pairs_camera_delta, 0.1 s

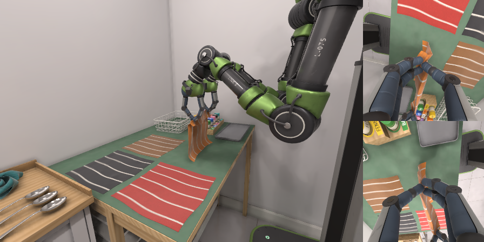R 139 -62 864, 4 97 24, 82 11 -57, 0, tips 0 -7 142, 12 5 144, -12 5 145. L 49 -15 694, 4 97 24, -94 -4 34, 0, tips 0 4 145, 12 -9 146, -12 -8 147. Base. Camera 1127, -4 -97 -25

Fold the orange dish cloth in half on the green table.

R: position x=-21 y=+21 z=+17 rotation rx=+0.2 ry=-0.1 rz=+0.3 thumb thumb_x=+0 thumb_y=+9 thumb_z=-4 index index_x=+0 index_y=-6 index_z=-2 middle middle_x=+0 middle_y=-9 middle_z=-4 | L: position x=-21 y=+21 z=+17 rotation rx=+0.2 ry=-0.1 rz=+0.2 thumb thumb_x=+0 thumb_y=-21 thumb_z=-13 index index_x=+0 index_y=+17 index_z=-7 middle middle_x=+0 middle_y=+19 middle_z=-9 | base forward=+0 left=+0 turn_left=+0.0
